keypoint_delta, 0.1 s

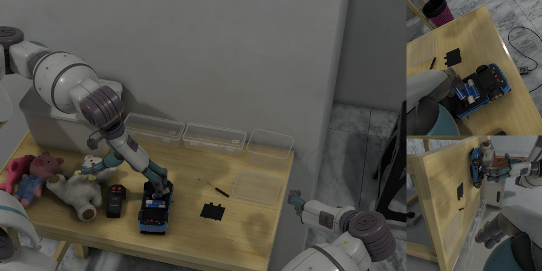R 301 1251 1148, 24 50 83, -96 0 28, 119, tips 21 -14 152, 29 128 154, 6 130 155. L -221 1296 1266, -35 94 0, -93 -35 3, 119, tips 21 44 130, 31 -160 130, 5 -160 132. Camera 1388, 0 66 75, 100 0 0

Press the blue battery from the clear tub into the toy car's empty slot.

R500500500t500500500i500502500m500499500 Lt500500500i489504502m508498498
